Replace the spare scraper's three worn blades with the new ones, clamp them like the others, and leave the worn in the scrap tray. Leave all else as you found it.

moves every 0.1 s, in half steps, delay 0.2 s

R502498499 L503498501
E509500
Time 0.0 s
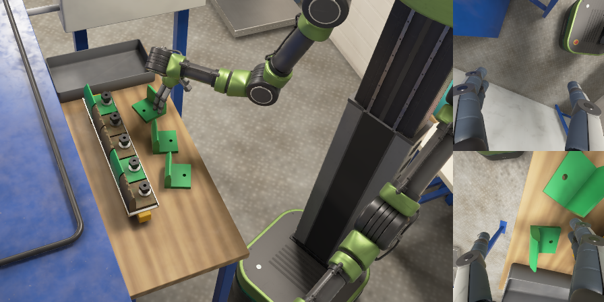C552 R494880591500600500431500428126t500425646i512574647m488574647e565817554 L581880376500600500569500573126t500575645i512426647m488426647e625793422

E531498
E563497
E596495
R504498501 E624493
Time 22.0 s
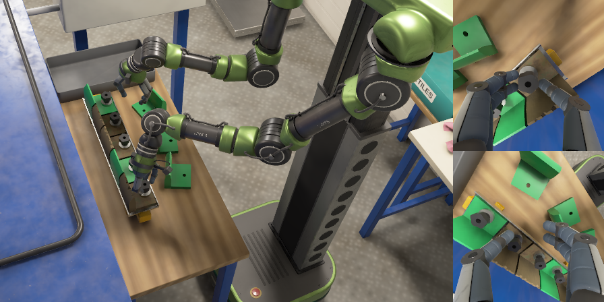C552 R462864576500600500596500472047t500467646i512532646m488532646e564821577 L477876496500600500459500409030t500524646i512477647m488477647e567806490

Lt500490497i500506498m500506498
Lt500480493i500512496m500512496
Lt500473488i500517493m500518493
L503498499500496500500t500476489i500518493
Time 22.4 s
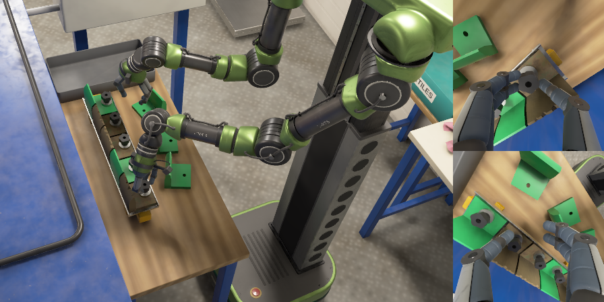C552 R462864576500600500596500472047t500467646i512532646m488532646e564821577 L477876496500600500459500409027t500523645i512479647m488479646e567806490

L503498499500480500500t500477490i500519493m500519493
L503494499500466500500m500520493
L502482501500468500500t500478491i500520492
R504498495 L503466499
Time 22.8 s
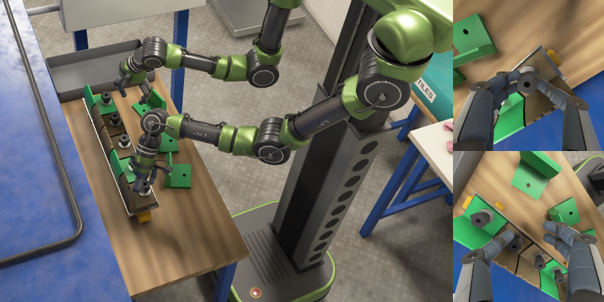C552 R462864576500600500596500472047t500467646i512532646m488532646e564821577 L477876496500600500464500407025t500521644i512479647m488479646e567806490

R507496477500502500500 L506452496
R513496451500504500500 L513444486
R519494414500506500500 L538448458
R527492384500510500500 L562458430500502500500
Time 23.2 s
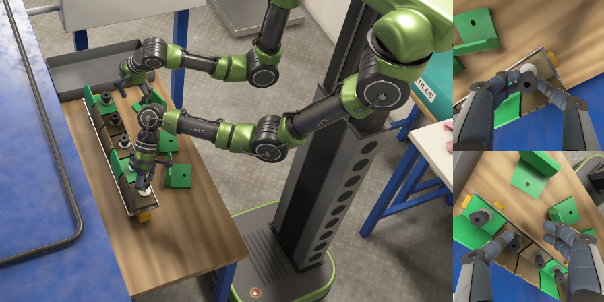C552 R462864574500600500596500471047t500467646i512532646m488532646e564821577 L477870496500600500475500403025t500521644i512479647m488479646e565805491

R529492365500514500500 L583470407500506500500
R531492357500516500500 L592478396500508500500
R532494355500518500500 L595484390500508500500
R532494355498518499500 L598488389500508500500
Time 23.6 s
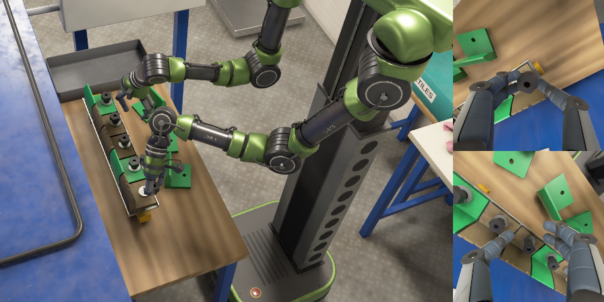C552 R466863556500600500594500466047t500467646i512532646m488532646e564821576 L487864485500600500473500404025t500521644i512479647m488479646e574811486

R531496357498518499500 L597492391500510500500
R529498356498518499500 L597494391498510499500
R529500356498518499500 L597496391498510499500
R532502355498518499500 L597496391498508499500
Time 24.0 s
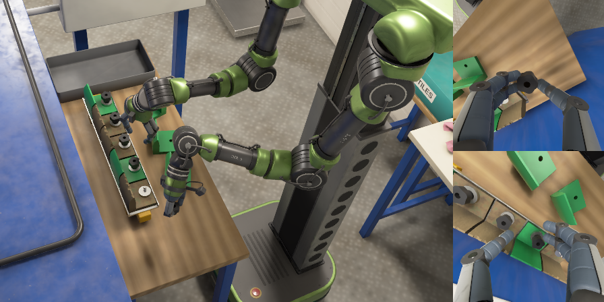C552 R470863532500600500590500456047t500467646i512532646m488532646e559820572 L502862466500600501468501405025t500521644i512479647m488479646e592818479

R531506357498516499500 L597496391500508500500
R530512364498514499500 L593496394500506500500
R523522391498510499500 L581498410
R518528425 L563498433498504499500
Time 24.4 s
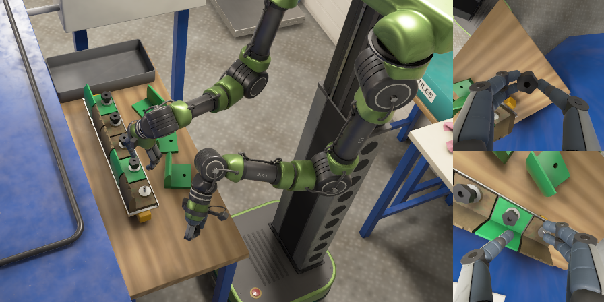C552 R475864508501600500585499447047t500467646i512532646m488532646e551818561 L518861448500600501463501407025t500521644i512479647m488479646e607820476

R510524460498504499500 L539500461
hold
L506498496
R501500503500500500500
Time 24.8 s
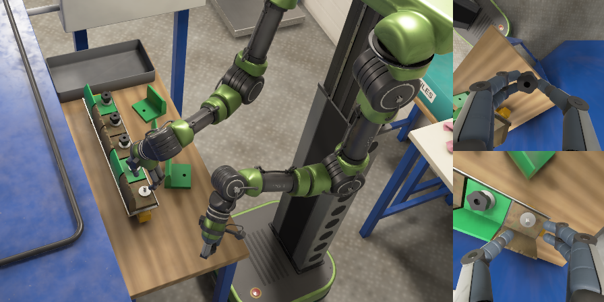C552 R478868495501600499583499444047t500467646i512532646m488532646e547815553 L528861437500600501461501408025t500521644i512479647m488479646e616821478

hold
hold
hold
hold
L500500504
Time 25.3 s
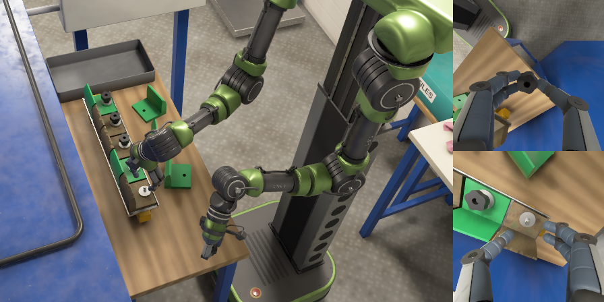C552 R478868495501600499583499444047t500467646i512532646m488532646e547815552 L528861437500600500461500408025t500521644i512479647m488479646e616821478

Lt500479492m500521492
hold
hold
hold
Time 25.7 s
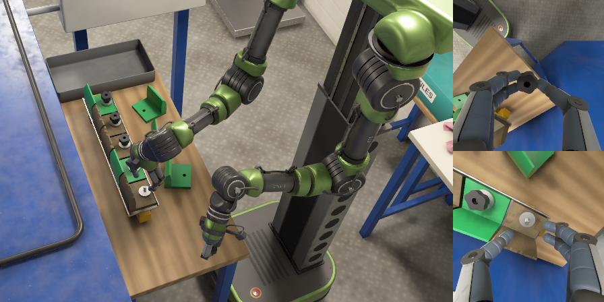C552 R478868495501600499583499444047t500467646i512532646m488532646e547815552 L528862437500600500461500408025t500521644i512479647m488479646e616821478

R501516503
R500536504
R501562507
R501576507498500499500
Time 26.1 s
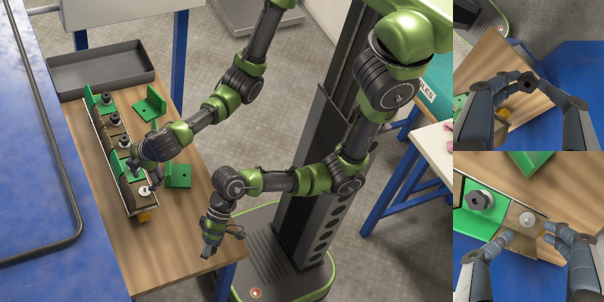C552 R478869495501600499583499444047t500467646i512532646m488532646e547815552 L528862437500600500461500408025t500521644i512479646m488479646e616821478

R502570505
R501552503
R502530501500500500500
L502498501
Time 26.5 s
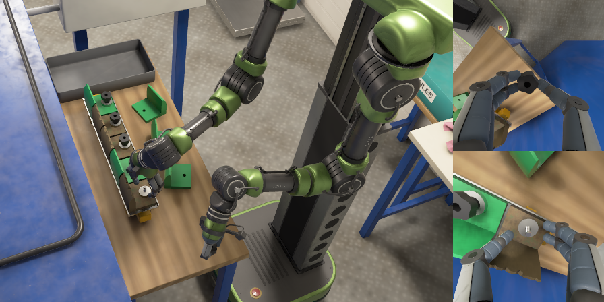C552 R477880496502600499583498444047t500467646i512532646m488532646e547815552 L528862437500600500461500408025t500521644i512479646m488479646e616821478

hold
hold
hold
Rt500504500i500496500m500496500
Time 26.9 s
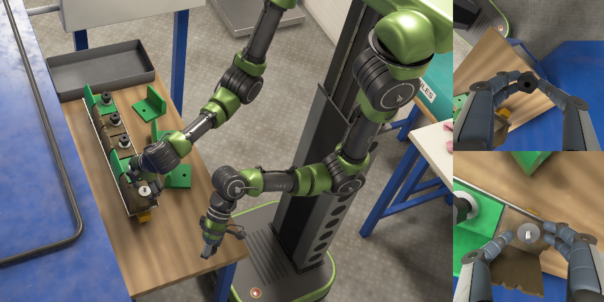C552 R477883496501600499583499444047t500467645i512532646m488532646e546815552 L528861437500600500461500408025t500521644i512479646m488479646e616821478

Rt500505500i500495500m500495500
hold
R504502502t500505500i500496500m500496500
Rt500505500i500496500m500496500
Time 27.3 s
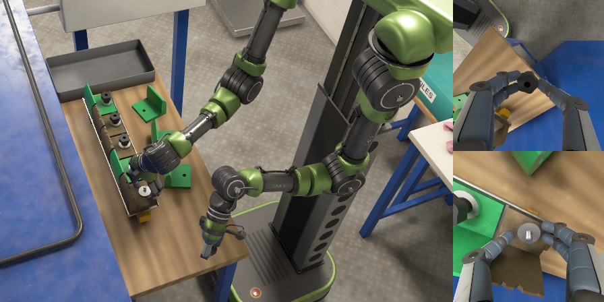C552 R477883496501600500582499443042t500469645i512528646m488528646e546815552 L528862437501600500461500408025t500521644i512479646m488479646e616821478

Rt500505500i500496500m500496500
Rt500505500i500496500m500496500
Rt500505500i500496500m500496500
Rt500505500i500496500m500496500
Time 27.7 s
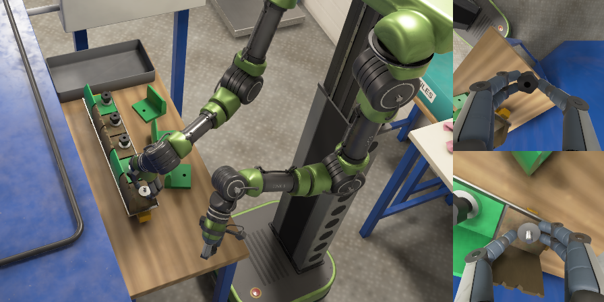C552 R477883496501600499583499444033t500473645i512524646m488524646e546815552 L528862437500600500461500408025t500521644i512479646m488479646e616821478

Rt500501500i500500501m500499500
Rt500506498i500496499m500496499
Rt500512496i500492497m500491497
R504500502t500516495i500489496m500488496
R504490502t500514495
R504476502t500514496i500489497
R502464501t500509498i500493498m500492498
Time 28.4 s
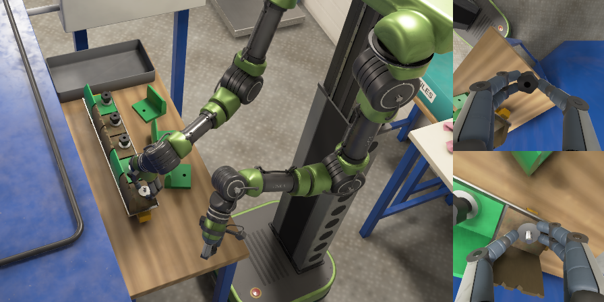C552 R477883496501600499583499444028t500476645i512521646m488522646e546815552 L528862437501600500461500408025t500521644i512479646m488479646e616821478

R501460503
R501470503t500510497i500492498m500491498
Rt500512496i500491497m500490497
Rt500514496i500490497m500489497
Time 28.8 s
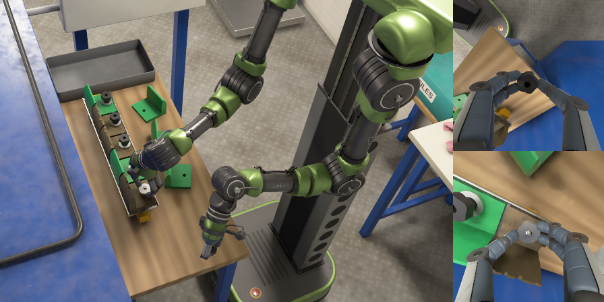C552 R478879496502600499583498444028t500476645i512521646m488522646e547815552 L528862437501600500461500408025t500521644i512479646m488479646e616821478

Rm500488496
hold
Ri500489496
R502490501
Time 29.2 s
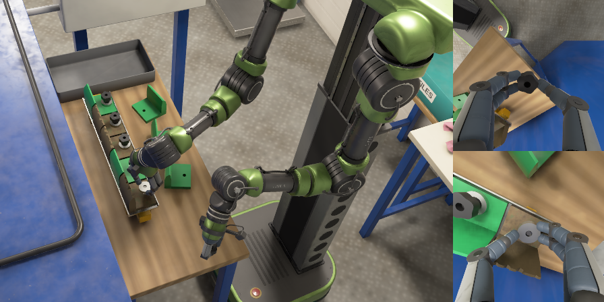C552 R477877496502600499583498444028t500476645i512521646m488522646e547815553 L528862437501600500461500408025t500521644i512479646m488479646e616821478

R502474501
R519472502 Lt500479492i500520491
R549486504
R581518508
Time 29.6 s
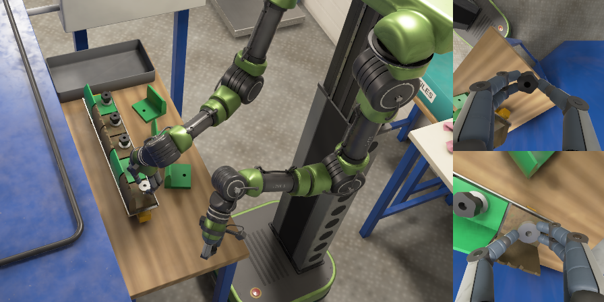C552 R478875496502600499583498444028t500476645i512521646m488522646e547815553 L528862437501600500461500408025t500521644i512480646m488479646e616821478

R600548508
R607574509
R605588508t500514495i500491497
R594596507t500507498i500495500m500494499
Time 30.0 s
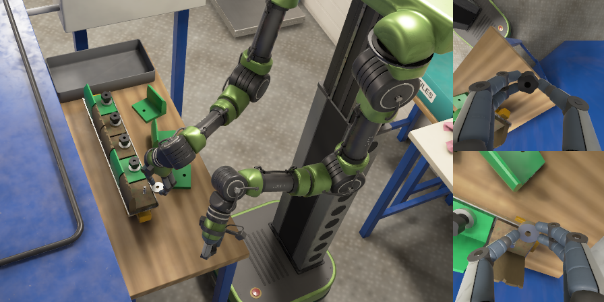C552 R490879497501600499583498444015t500483643i512515644m488516645e553817557 L528862437501600500461500408025t500522645i512480646m488480646e616821478

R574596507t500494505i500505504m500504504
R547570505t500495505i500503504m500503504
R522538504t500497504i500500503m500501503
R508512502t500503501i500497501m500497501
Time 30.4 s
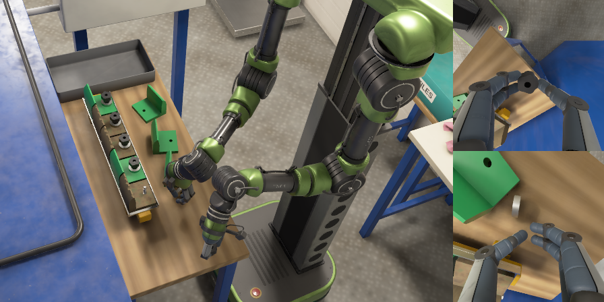C552 R505894498501600500583499444007t500488644i512512645m488512645e559819562 L528862437501600500461500408025t500522645i512480646m488480646e616821478

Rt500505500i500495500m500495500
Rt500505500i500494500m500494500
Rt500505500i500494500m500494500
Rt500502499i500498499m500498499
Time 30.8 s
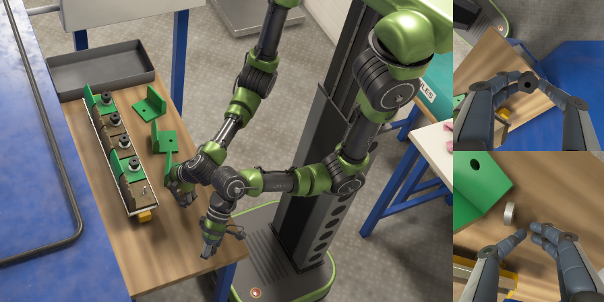C552 R506897498502600499583498444003t500490646i512510647m488510647e559819562 L528862437501600500461500408025t500522645i512480646m488480646e616821478

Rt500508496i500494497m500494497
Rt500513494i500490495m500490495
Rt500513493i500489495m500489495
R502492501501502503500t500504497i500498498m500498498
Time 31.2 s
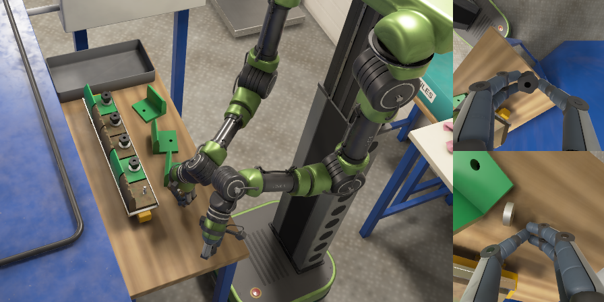C552 R506897498502600499583498444000t500495644i512505646m488505645e559819562 L528862437500600500461500408025t500522645i512480646m488480646e616821478

R503484504503506504500t500486501i500513501m500513501
R502478505505508504500t500476503i500520502m500520502
R504476506504510506500t500479503i500522502m500522502
R505478509504510506500t500483501i500517501m500517501
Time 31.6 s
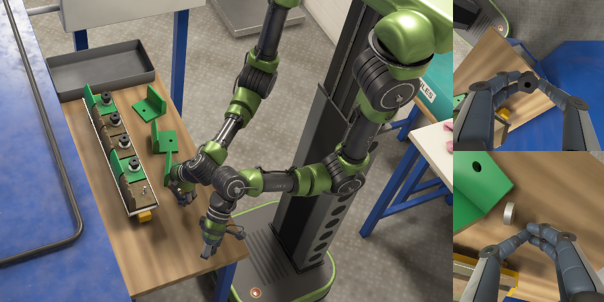C552 R506896498500600500582500442002t500490643i512509645m488509645e560819562 L528862437501600500461500408025t500522645i512480646m488480646e616821478

R506480512505510507500t500491500
R505484513506510505500
R504486515506510505500
R504490515506510505500
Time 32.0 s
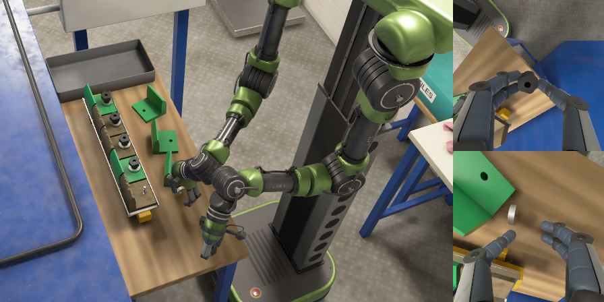C552 R507892500497600503578504438042t500470645i512529647m488529647e560819562 L528862437501600500461500408025t500522645i512480646m488480646e616821478

R505492518505510507500
R505496518504510506500
R505498518504510506500
R505502518505510504500
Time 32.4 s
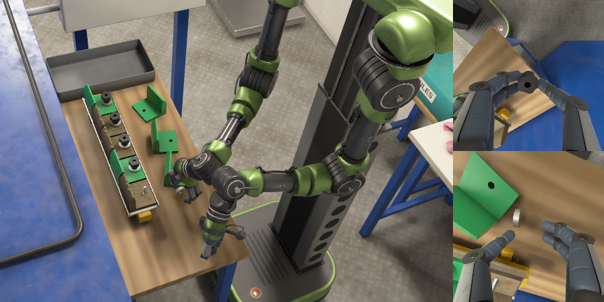C552 R507891502494600506574509433044t500469645i512530647m488530647e560819562 L528862437501600500461500408025t500522645i512480646m488480646e616821478

R504504515506510505500
R505506513506508505500
R503508512505508507500
R506512512504508506500
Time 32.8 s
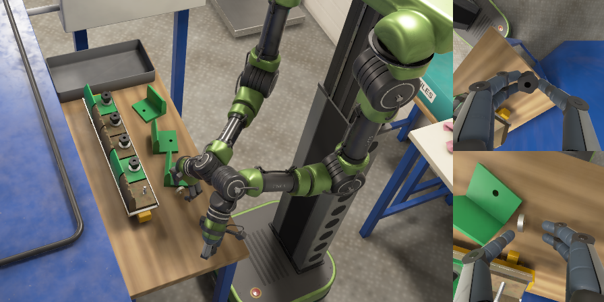C552 R507891505491599510570513430044t500469645i512530647m488530647e561819563 L528862437500600500461500408025t500522645i512480646m488480646e616821478

R504516511503508504500 Lt500479493i500519493m500521491
R504520506
R503522504
R504520497 Lt500477492m500519492
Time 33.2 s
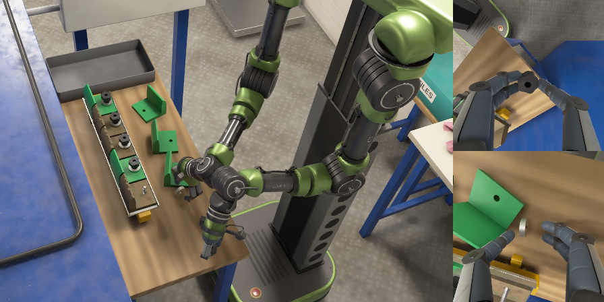C552 R508893506489599512566517427044t500469645i512530647m488530647e561819562 L528862437500600500461500408025t500522645i512480646m488480646e616821478

R507518495
R509512491499500502500
R511506490
R510502489
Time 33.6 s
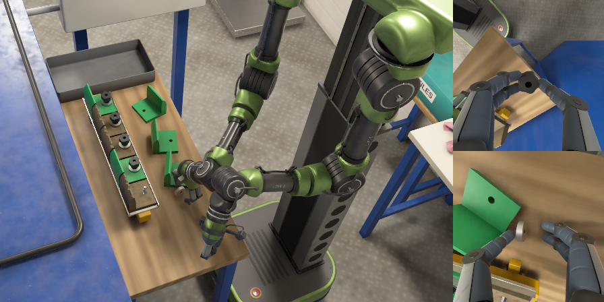C552 R508897506489599513566517427044t500469645i512530647m488530647e560819561 L528862437501600500461500408025t500523646i512481646m488481645e616821478

R510500489
R510498489
R510498489
R508498493
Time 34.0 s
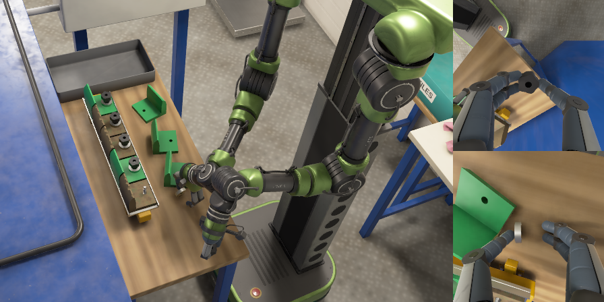C552 R510898504488598513566517427044t500469645i512530647m488530647e560819559 L528862437500600500461500408025t500523646i512481646m488481645e616821478

hold
hold
hold
Rt500499500i500501500m500501500
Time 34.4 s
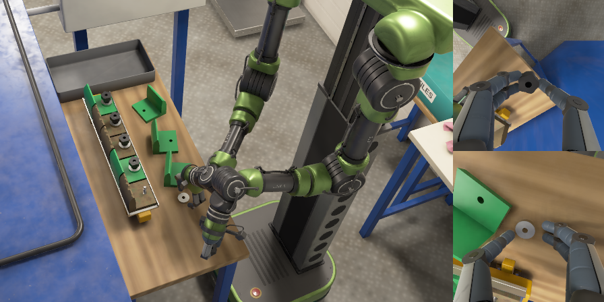C552 R511897502488599513566517427045t500468645i512531647m488531647e560819558 L528862437500600500461500408025t500523646i512481646m488481645e616821478

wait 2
R501498503
R501494503
R501480503
R497460501500498500500
R482434496497484496500 Lt500476490
R462414491496466494500
R440406487494446490500
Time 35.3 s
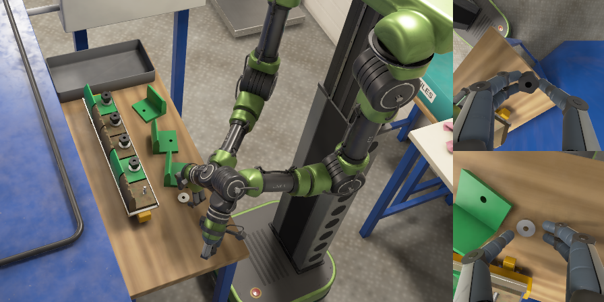C552 R511895502488599513566517427046t500468645i512531647m488531647e560819559 L528862437501600500461500408025t500523646i512481646m488481645e616821478

R425408482493434488500
R415416479492426485500
R412424480492422485500
R410432479494422484500
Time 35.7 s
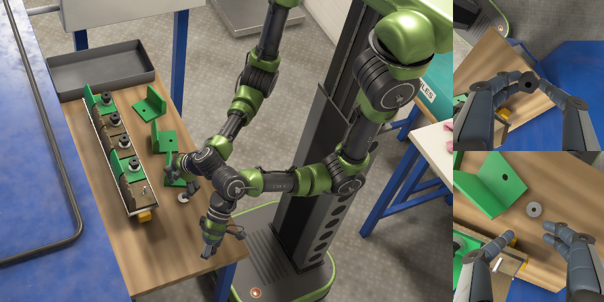C552 R503881500492599507583511445046t500468645i512531647m488531647e561819563 L528862437500600500461500408025t500523645i512481646m488481645e616821478

R408436478496422485500
R403442476497422483500
R398450473499422484500
R392474470501426485500
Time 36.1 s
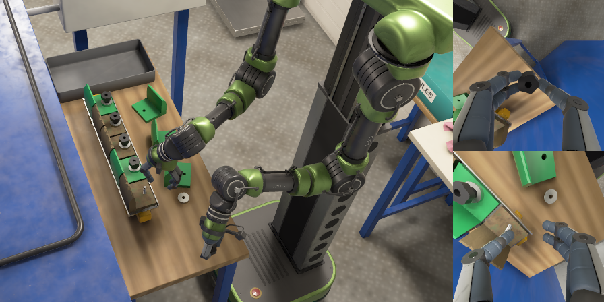C552 R488869496500600501599500486046t500468645i512531647m488531647e556819562 L528862437500600500461500408025t500523645i512481646m488481645e616821478

R394502471502432487500
R423544481503452490500
R458576491503472495500
R487586498501488498500
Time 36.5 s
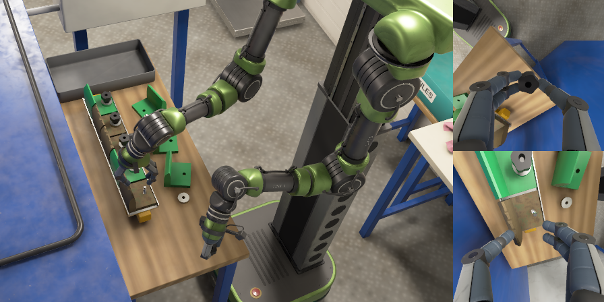C552 R471864491510599503595490528046t500468645i512531647m488531647e544815554 L528862437500600500461500408025t500523645i512481646m488481645e616821478

R501574503
R504546502
R504524502
hold
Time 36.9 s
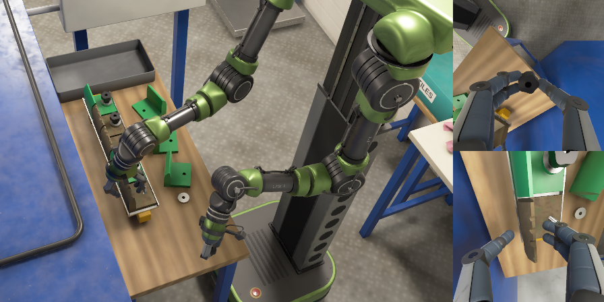C552 R465876489512599506591487540046t500468645i512531647m488531647e539812551 L528862437501600500461500408025t500523645i512481646m488481645e616821478

hold
hold
hold
Rt500505500i500494500m500495500
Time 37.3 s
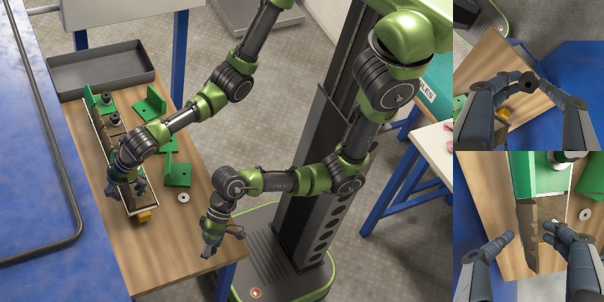C552 R465880489512599505591487540046t500468645i512531647m488531647e539812551 L528862437501600500461500408025t500523645i512481646m488481645e616821478

hold
Rt500505500i500494500m500494500
Rt500505500i500494500m500494500
Rt500505500i500494500m500494500
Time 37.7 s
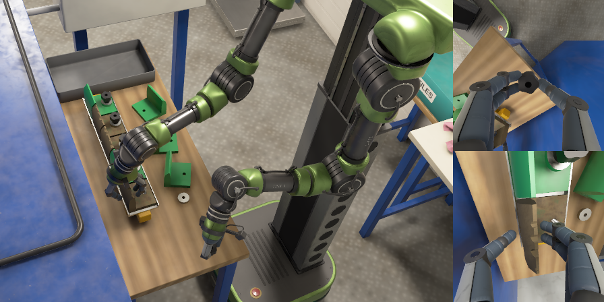C552 R465880489512599505591487540037t500472645i512526647m488527647e539812551 L528861437500600500461500408025t500523645i512481646m488481645e616821478

Rt500505500i500494500m500494500
Rt500505500i500494500m500494500
Rt500505500i500494500m500494500 Li500517493m500518493
Rt500505500i500494500m500494500
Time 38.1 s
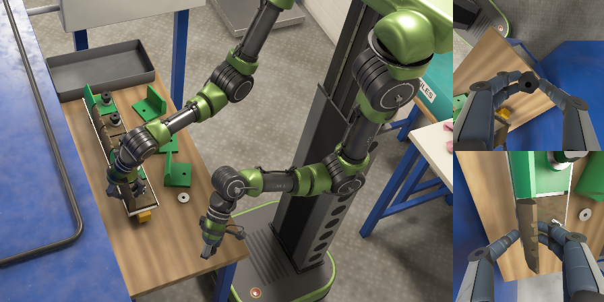C552 R465880489512599505591487540025t500478645i512519647m488520647e539812551 L528862437501600500461500408025t500523645i512481646m488481645e616821478

Rt500501500i500498499m500499499
Rt500508497i500493497m500493497
Rt500517492i500486494m500487494
Rt500524488i500481491m500481492
Ri500481492
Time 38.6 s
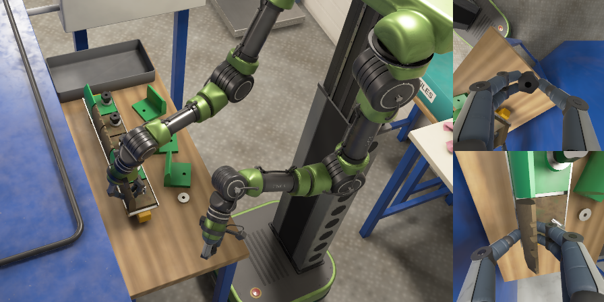C552 R465880489512599505591487540018t500481645i512516647m488516646e539812551 L528862437500600500461500408025t500522645i512480646m488480646e616821478

R501488503t500522490
R501468503t500521490
R502446501
R502428501
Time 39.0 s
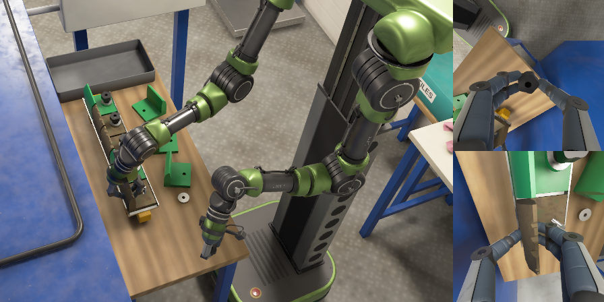C552 R465879489512599505591487540016t500483644i512516646m488516646e539812551 L528862437501600500461500408025t500522645i512480646m488480646e616821478

R502416501
R500408500
R499398506500504500500
R499386515500510500500
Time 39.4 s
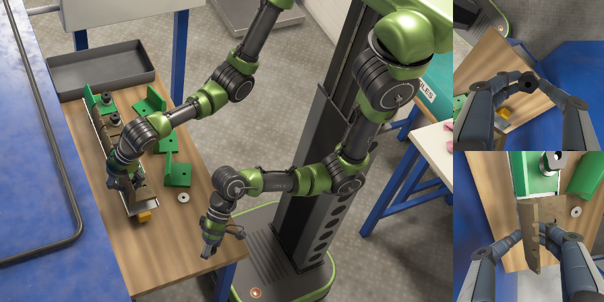C552 R465868490511599505591488540016t500483644i512516647m488516646e539813552 L528862437501600500461500408025t500522645i512480646m488480646e616821478

R499378535500518500500
R496378558500522500500
R492388585501526498500
R492408609501528498500
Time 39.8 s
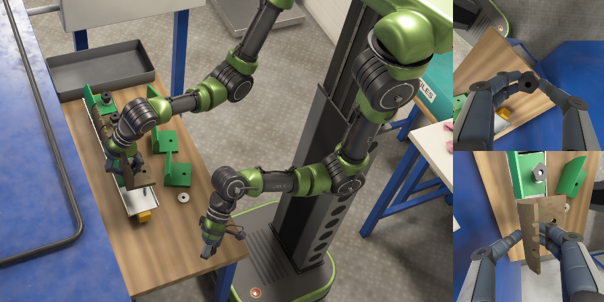C552 R465850492511599504593488534016t500483644i512516647m488516646e539812551 L528862437501600500461500408025t500522645i512480646m488480646e616821478

R490432628501532498500
R489456639501534498500
R486472644503536499500
R487488647503536499500
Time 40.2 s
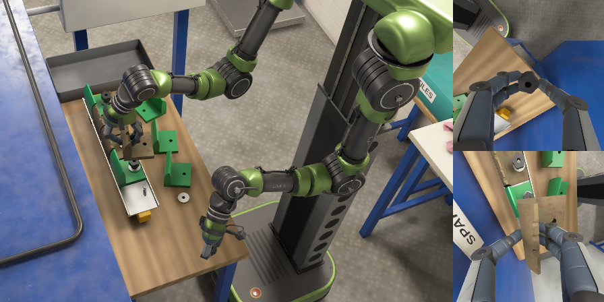C552 R463835510512599502598488518016t500483644i512516647m488516646e538813556 L528862437500600500461500408025t500522645i512480646m488480646e616821478

R487498647502538501500
R489506648502540501500
R487512647500542500500
R488518645501542498500
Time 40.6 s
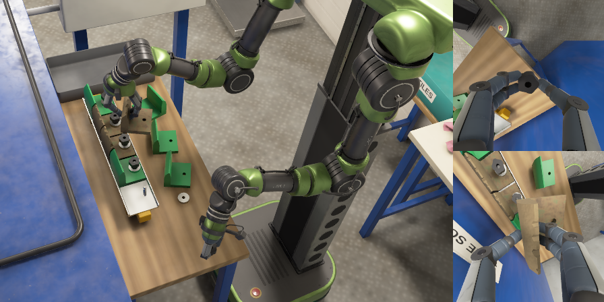C552 R460834534512599499599488497016t500483644i512516647m488516646e540816564 L528862437501600500461500408025t500522645i512480646m488480646e616821478

R488524645501542498500
R489528643502542501500t500520491i500480491m500481492
R489532643502542501500
R490536642502542501500
